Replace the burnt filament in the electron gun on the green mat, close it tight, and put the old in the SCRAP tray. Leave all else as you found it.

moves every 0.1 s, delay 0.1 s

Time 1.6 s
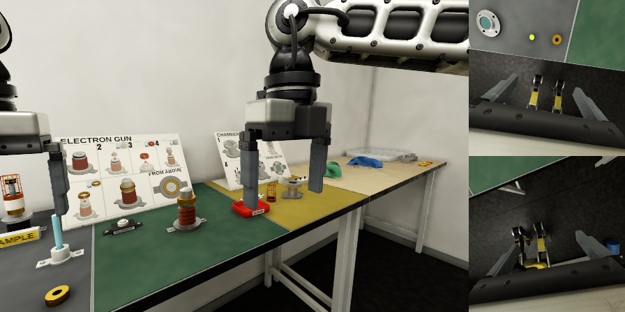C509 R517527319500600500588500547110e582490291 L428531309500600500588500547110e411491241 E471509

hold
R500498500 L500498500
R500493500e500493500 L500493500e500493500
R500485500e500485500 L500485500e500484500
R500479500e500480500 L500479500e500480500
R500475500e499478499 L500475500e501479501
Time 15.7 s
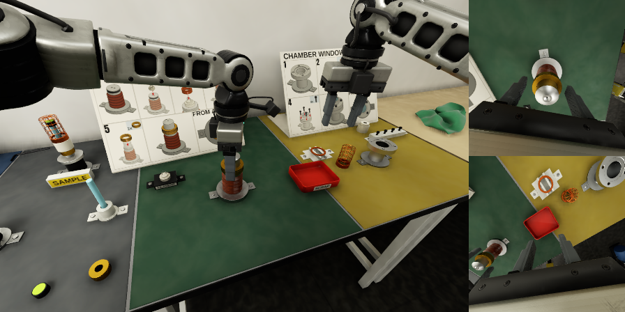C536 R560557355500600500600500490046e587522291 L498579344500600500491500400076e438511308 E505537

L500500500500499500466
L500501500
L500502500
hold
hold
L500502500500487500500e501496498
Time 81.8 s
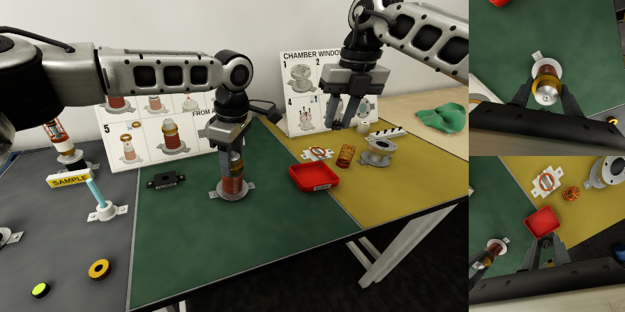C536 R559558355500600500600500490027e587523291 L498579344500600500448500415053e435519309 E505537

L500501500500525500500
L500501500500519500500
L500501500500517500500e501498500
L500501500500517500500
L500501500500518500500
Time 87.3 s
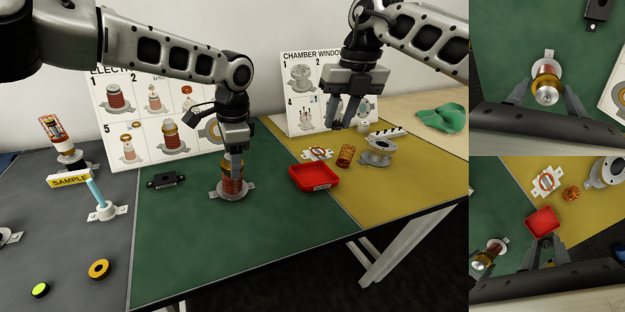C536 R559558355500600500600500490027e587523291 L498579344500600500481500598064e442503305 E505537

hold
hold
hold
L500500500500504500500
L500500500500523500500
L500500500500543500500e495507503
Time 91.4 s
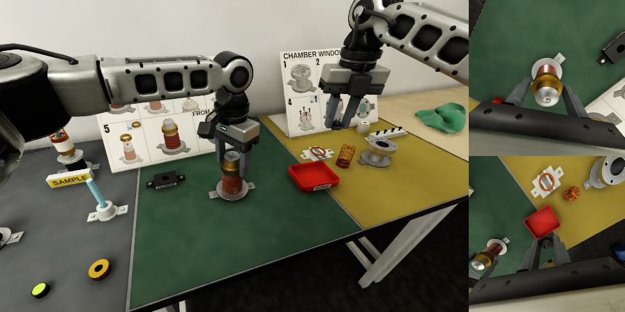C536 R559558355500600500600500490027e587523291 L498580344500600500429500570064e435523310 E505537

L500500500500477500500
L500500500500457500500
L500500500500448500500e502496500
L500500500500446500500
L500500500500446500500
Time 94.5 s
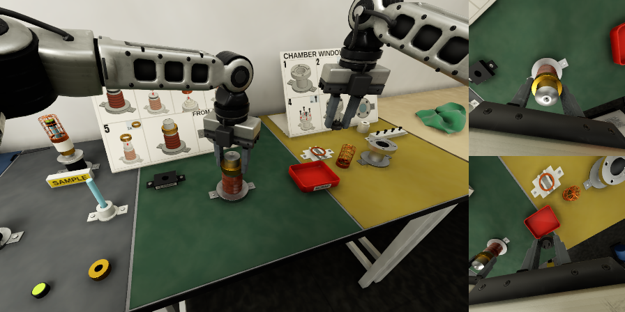C536 R559558355500600500600500490027e587523291 L498580344500600500586500449053e436514308 E505537

L500500500500552500500e499506502
L500500500500552500500
L500501500500552500500e499504501
L500501500500552500500
L500501500500553500500
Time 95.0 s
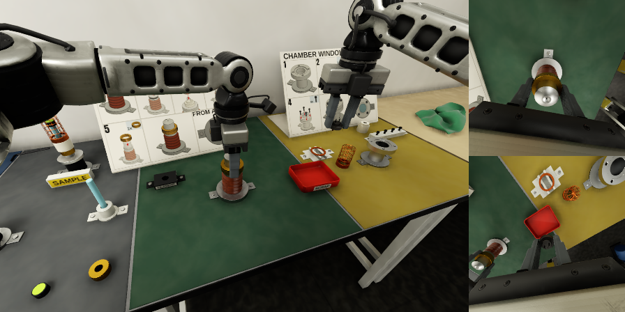C536 R559558355500600500600500490027e587523291 L498580344500600500504500400053e435518309 E505537

L500501500500553500500e500504501
L500501500500552500500
L500501500500551500500
L500501500500546500500
L500501500500540500500e500500500
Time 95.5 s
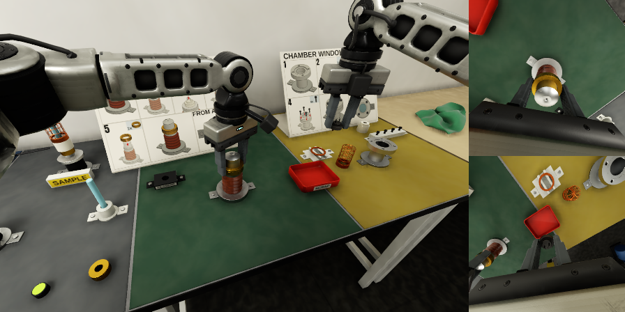C536 R559558355500600500600500490027e587523291 L498580344500600500424500434053e435521310 E505537

L500501500500537500500
L500501500500537500500
L500501500500538500500
L500500500500495500500e500500500
Le499497499
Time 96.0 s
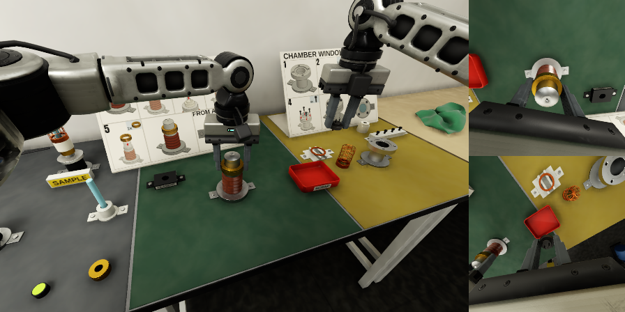C536 R559558355500600500600500490027e587523291 L498580344500600500400500503054e435522310 E505537

hold
hold
hold
R497509500 L500500500500499500517
R493521499 L500498500
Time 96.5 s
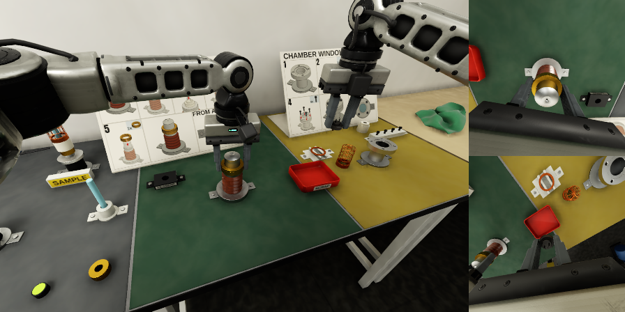C536 R559558355500600500600500490027e587523291 L498580344500600500400500492054e435522310 E505537

R492534499 L500490500
R491541499 L500481500
R493544499 L500471500
R495543500 L500464499
R498534500 L496462496500495500500e497480494
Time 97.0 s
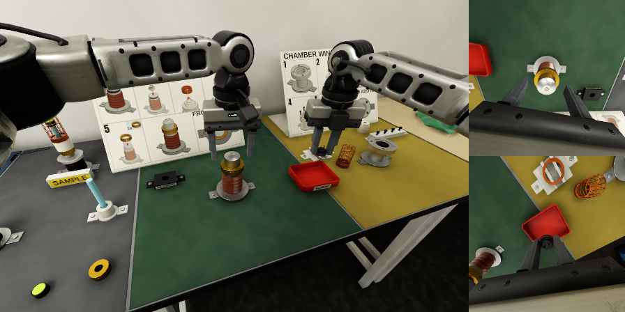C536 R555579354500600499600500490027e588532292 L498570344500600500400500491070e435518309 E505537

R499522500 L490465492500490500500e491480493
R500510500 L481473485500486500500e479484491
L474482479500482500500e469488489
L468488474500481500500e463491487
L466491471500481500500e460493484
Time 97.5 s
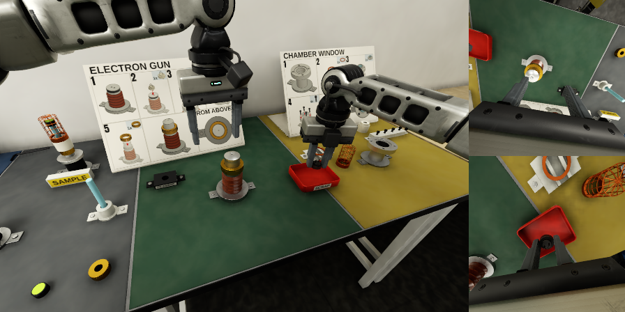C536 R554587354500600500600500490027e589537291 L488555337500600501406500467070e426509305 E505537

L466492471499481500500e461495482
L468493474499481500500e466496482
L476495480499484500500
L484497487499488500500
L492498493
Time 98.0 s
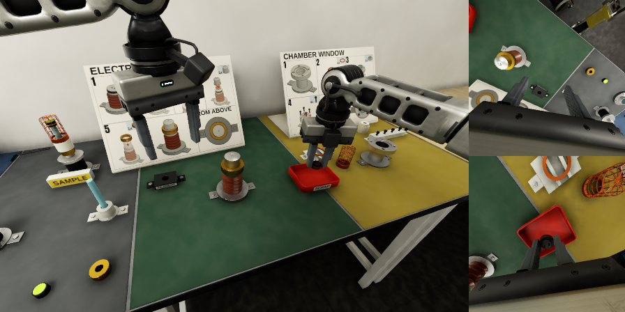C536 R554587355500600500600500490027e589537292 L472551324501600501422501438070e407507296 E505537

L497500498500498501500
hold
L500500500
R500502500
R500510499
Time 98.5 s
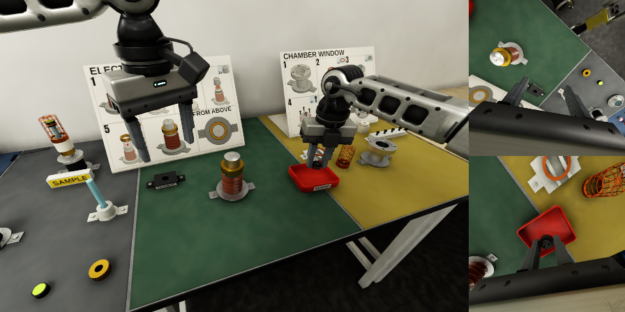C536 R554587354500600500600500490027e589537291 L471551323500600501424500435070e405507295 E505537

R500518499
R500520499
R500518500
R500510500
hold
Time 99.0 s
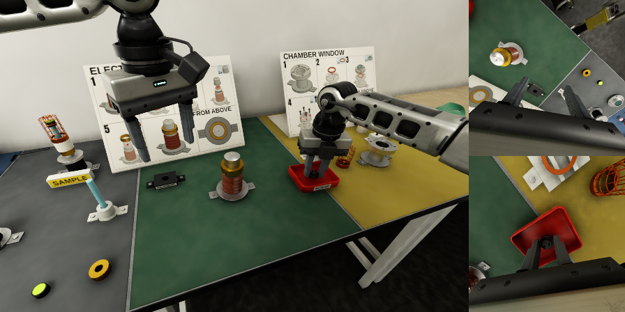C536 R554596354500600499600500490027e589541291 L471551323500600501424500435070e405507295 E505537

hold
R500501500
R500501500500500500513
hold
R500500500
hold
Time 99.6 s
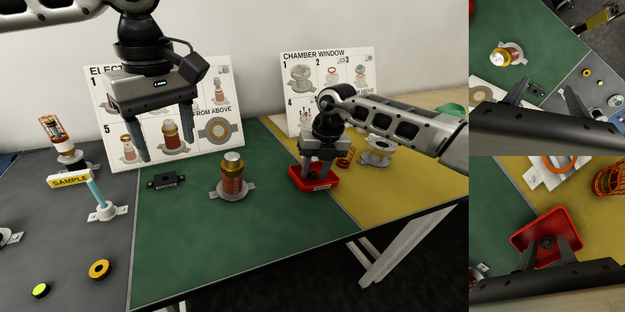C536 R554597354500600500600500490040e589541291 L471551323500600501424500435070e405507295 E505537

R500498500
R500490500
R500480500
R501468500
R503459501
R509455501
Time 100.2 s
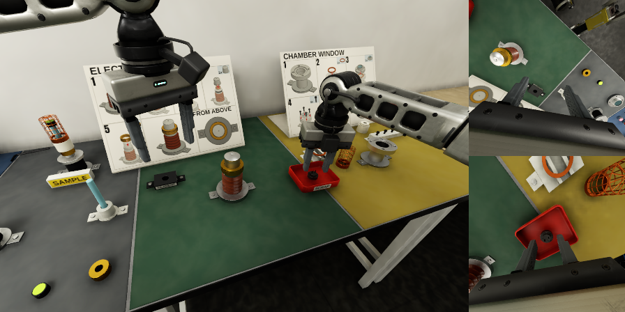C536 R554590354500600500600500490040e589537291 L471551323500600501424500435070e405507295 E505537

R515456502
R521461502
R523467502
R520475502
R514484502
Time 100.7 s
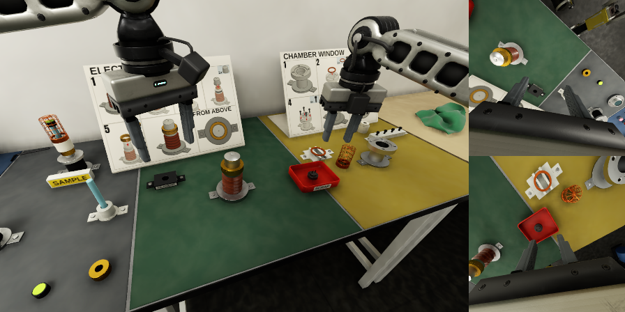C536 R563566355500600500600500490040e590527290 L471551323500600501424500435070e405507295 E505537

R507492501
hold
hold
hold
hold
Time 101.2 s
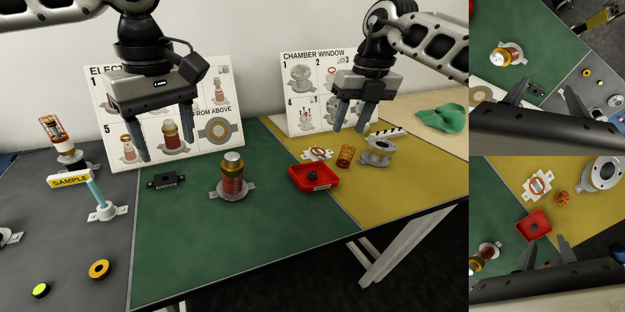C536 R567561355500600500600500490040e590524290 L471551323500600501424500435070e405507295 E505537

hold
hold
hold
hold
hold
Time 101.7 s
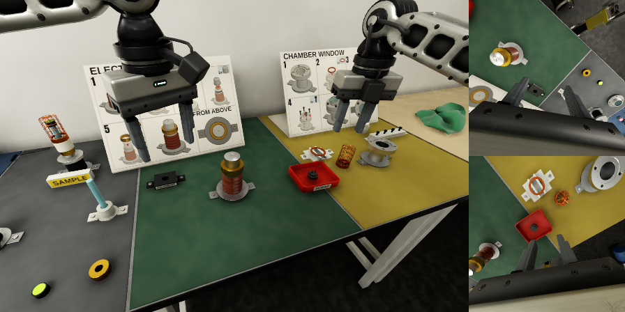C536 R567561355500600500600500490040e590524290 L471551323500600501424500435070e405507295 E505537

done
